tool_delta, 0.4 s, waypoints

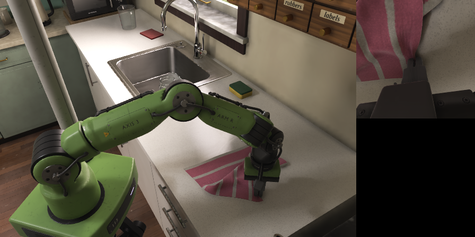R 190 742 563, 0 100 0, 99 0 -15, 2. Camera 755, -5 62 79, 100 7 0

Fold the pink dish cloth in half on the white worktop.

R509487462492496510498
